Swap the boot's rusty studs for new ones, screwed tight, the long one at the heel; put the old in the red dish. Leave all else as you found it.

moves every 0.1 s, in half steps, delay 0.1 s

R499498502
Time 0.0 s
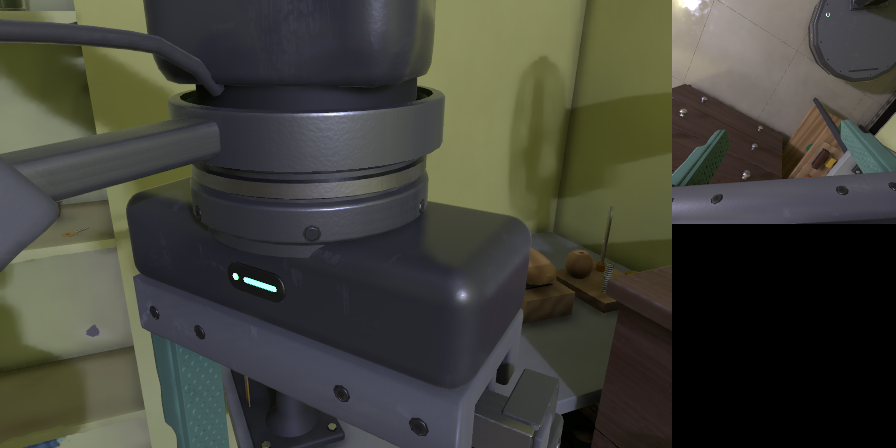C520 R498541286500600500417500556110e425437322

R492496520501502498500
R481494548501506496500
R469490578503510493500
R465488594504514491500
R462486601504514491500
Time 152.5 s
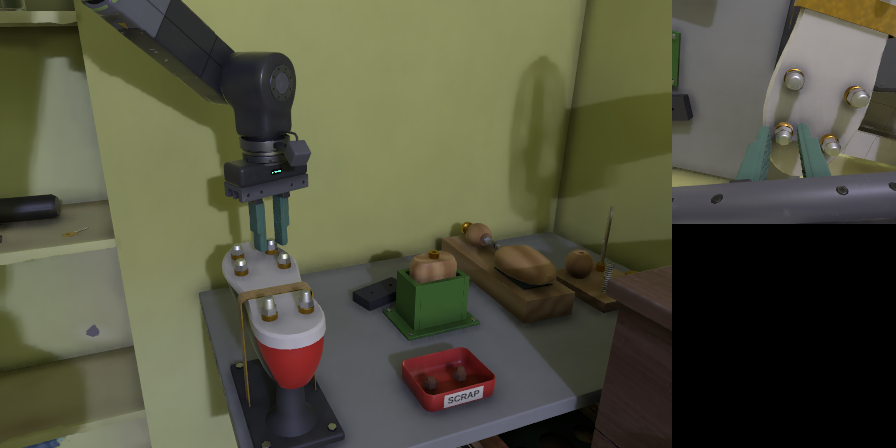C520 R475571427500600500424500435025e426450380

hold
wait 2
R499500497
hold
hold
R499500497500544500500
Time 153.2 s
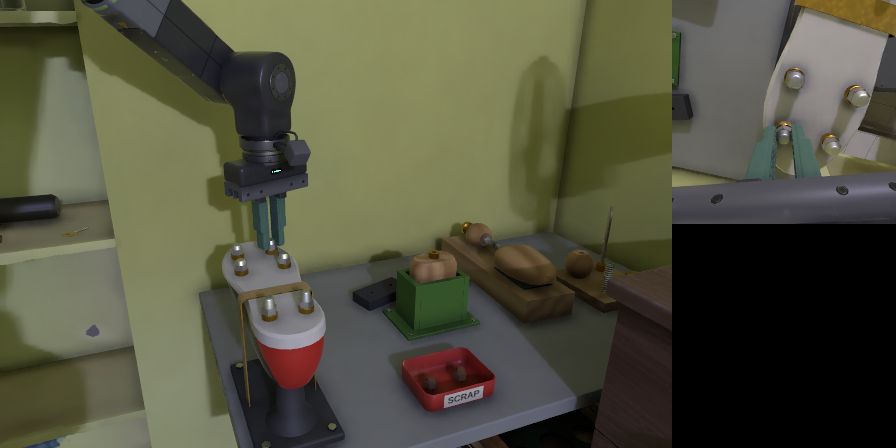C520 R475571427500600500424500435014e426450380

R499500497500590500500
R499500497500606500500
R499500497499606502500
R499500497499608502500
R499500497500608500500
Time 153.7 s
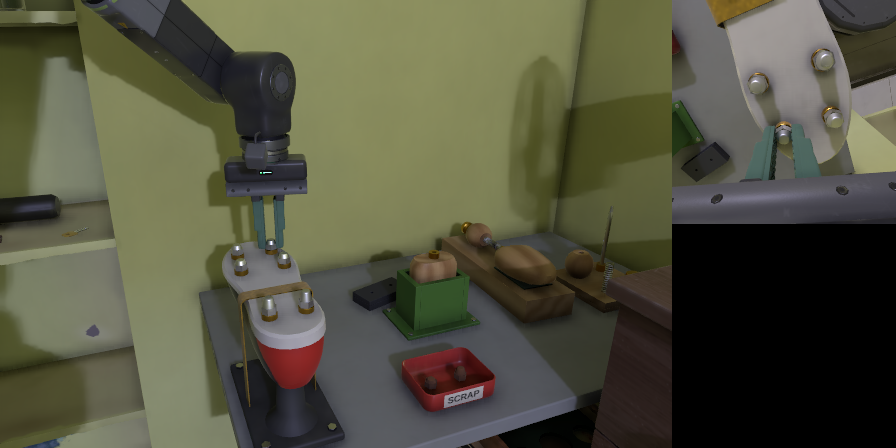C520 R475571427500600500400500500014e426450380

R499500497500608500500
R499500497500608500500
R499500497500606500500
R499500497500606500500
R499500497500608500500
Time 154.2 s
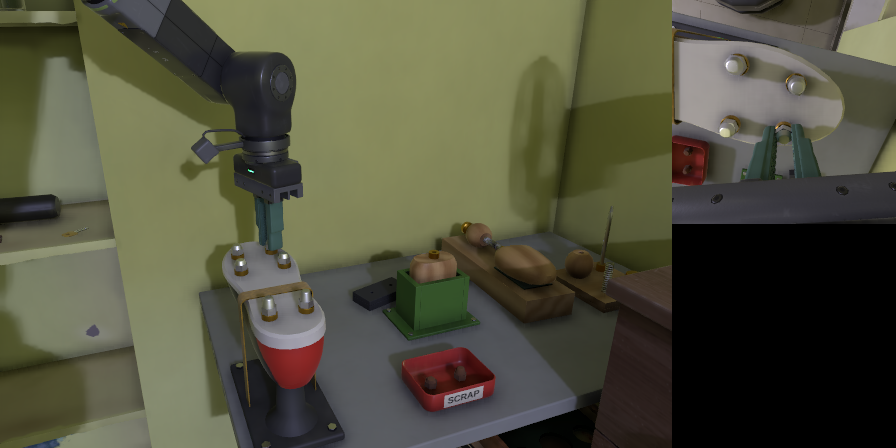C520 R475571427500600500446500584014e426450380

R499500497500608500500
R499500497500608500500
R499500497500608500500
R499500497500606500500
R499500497500602500500
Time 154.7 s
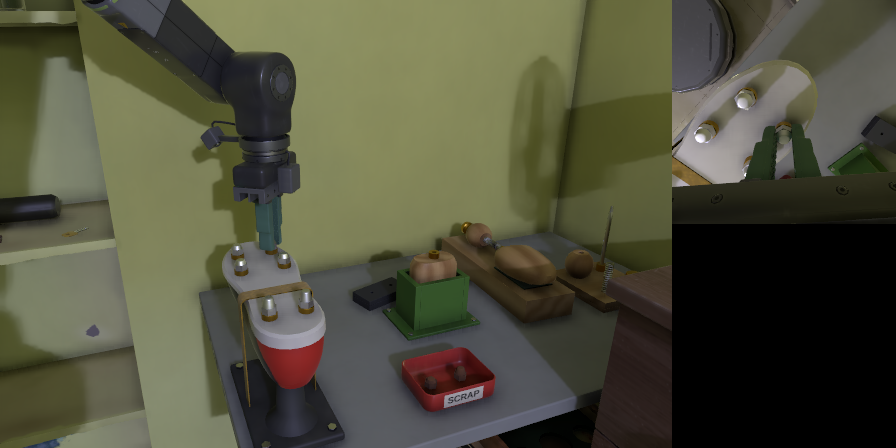C520 R475571428500600500542500591014e426450380

R499500497500586500500
R499500497500566500500
R499500497500554500500
R499500497500550500500
R499500497500546500500
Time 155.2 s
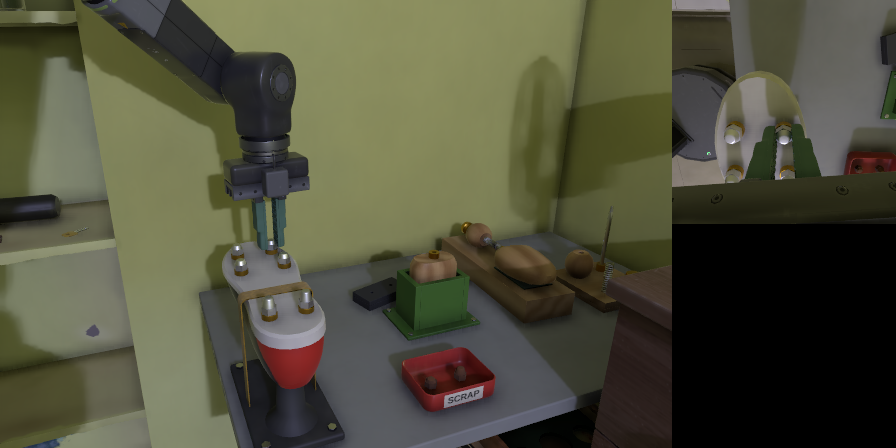C520 R475572428500600500592500540014e426450380

R499500497500540500500
R499500497500526500500
hold
hold
R499500497500504500517
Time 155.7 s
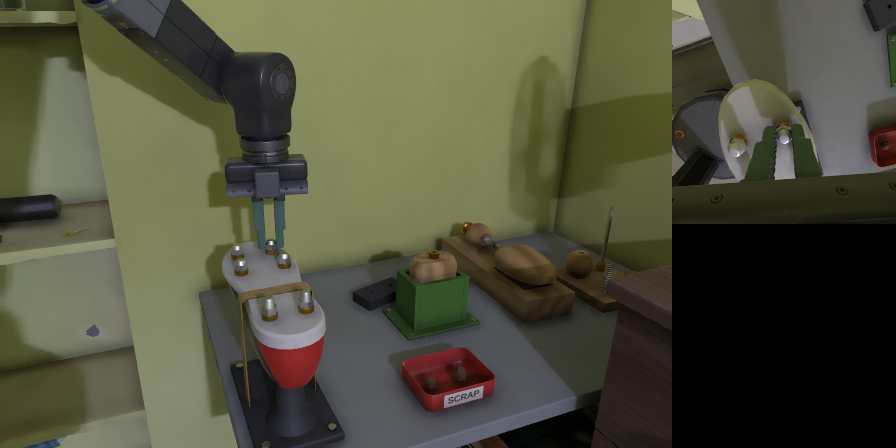C520 R475572427500600501599500514015e426450380

hold
hold
hold
R500492500
R500470500
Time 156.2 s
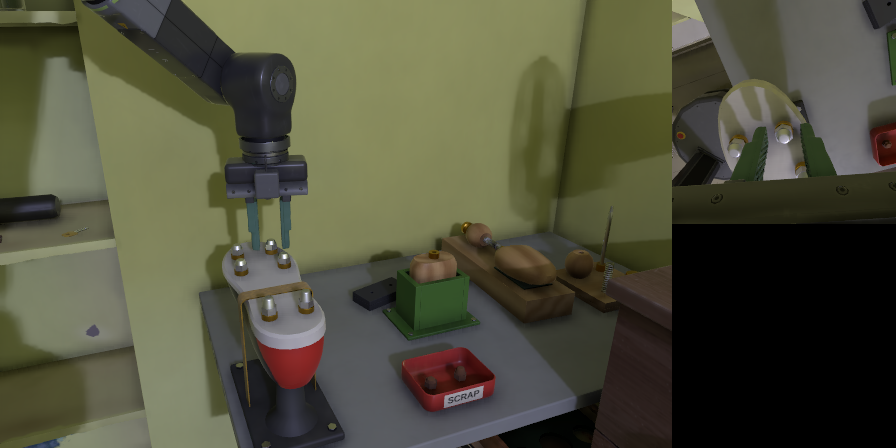C520 R475572427500600500599500512032e426450380

R498442499500500500538
R499418497
R498404499
R498404499
R500410500
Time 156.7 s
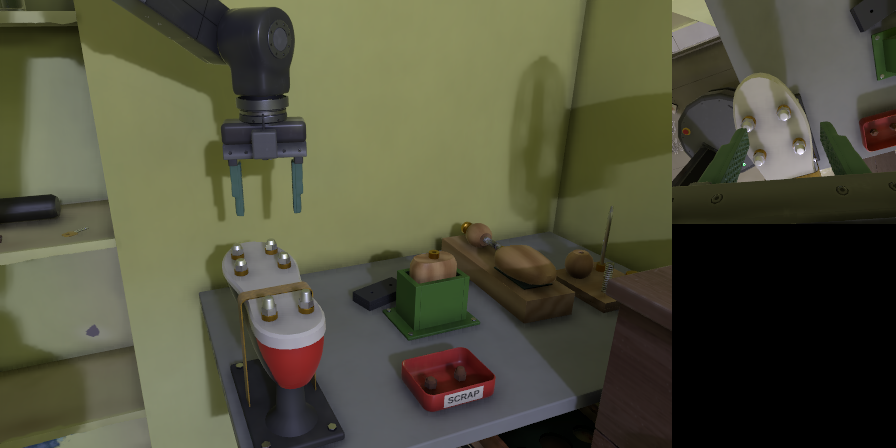C520 R475556427500600500599500512070e421444373

R501428498
R499450497
R498474499
R498490499
hold
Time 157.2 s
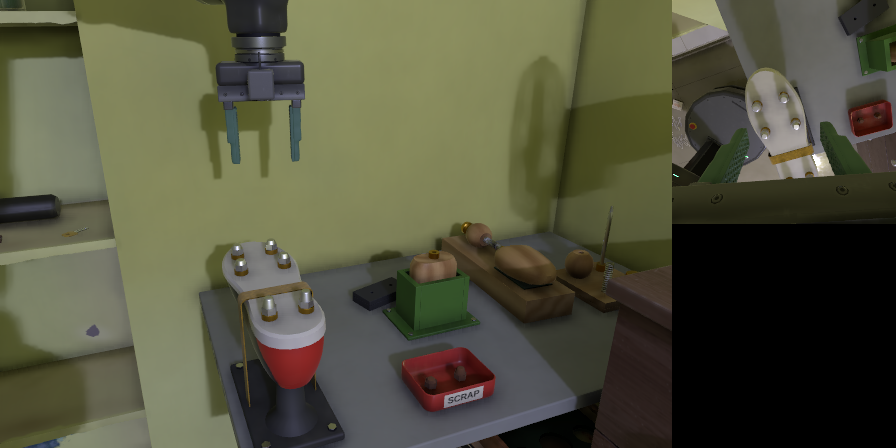C520 R475539427500600500599500512070e417441366

hold
hold
hold
hold
hold
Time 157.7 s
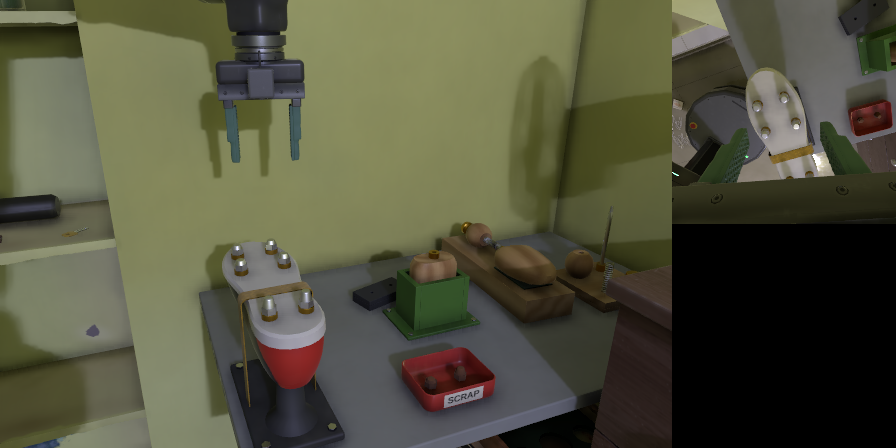C520 R475539427500600500599500512070e417441366

hold
hold
hold
hold
hold
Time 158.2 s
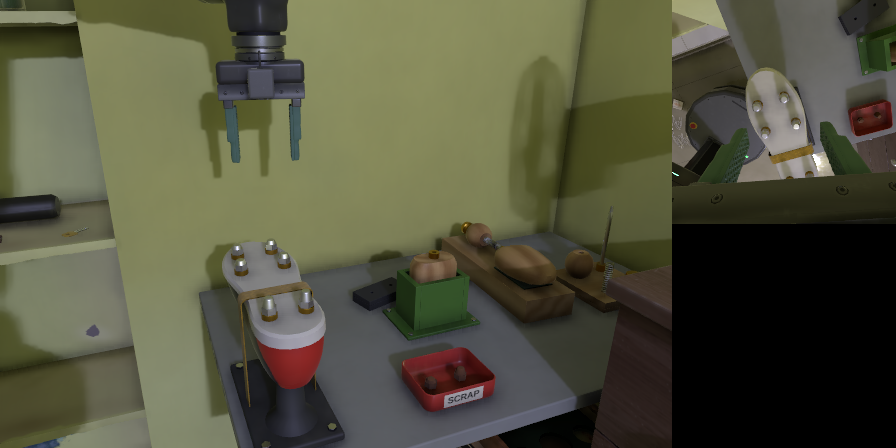C520 R475539427500600500599500512070e417441366

done
